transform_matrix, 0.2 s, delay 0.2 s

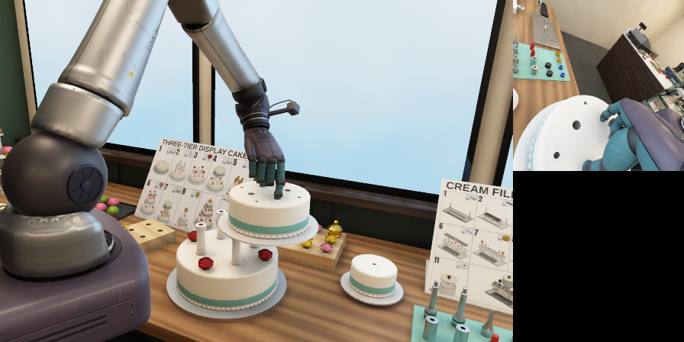R 480 90 1077, 0 0 -100, -30 -96 1, 43, tips 15 7 124, 16 86 126, 6 45 62, -10 43 56, -22 42 51. Base. Camera -14 -501 1343, 59 76 -28, 80 -60 4
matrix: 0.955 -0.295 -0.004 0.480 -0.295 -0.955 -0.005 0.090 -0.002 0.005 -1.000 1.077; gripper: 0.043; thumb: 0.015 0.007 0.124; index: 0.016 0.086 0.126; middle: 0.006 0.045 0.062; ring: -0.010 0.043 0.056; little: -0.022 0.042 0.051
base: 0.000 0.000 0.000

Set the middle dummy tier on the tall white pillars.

matrix: 0.955 -0.295 -0.005 0.453 -0.295 -0.955 -0.006 0.192 -0.003 0.007 -1.000 1.071; gripper: 0.028; thumb: 0.016 0.026 0.123; index: 0.016 0.068 0.124; little: -0.021 0.041 0.051
